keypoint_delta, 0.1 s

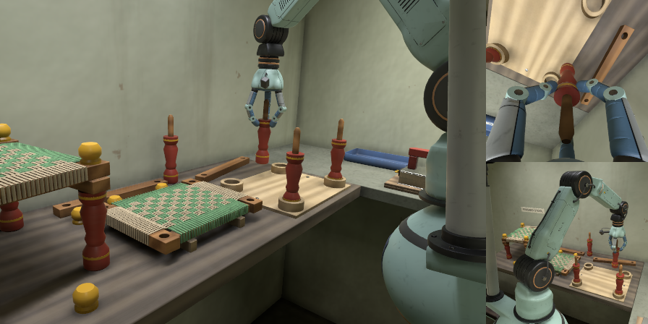R 71 152 1057, 0 100 0, -79 0 62, 35, tips 0 -25 146, 22 12 146, -23 13 146. Base. Camera 322, 1 25 97, 100 -5 0

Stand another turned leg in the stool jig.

R539499524490500509513500492t500507497i491495496m509495496 B500500500
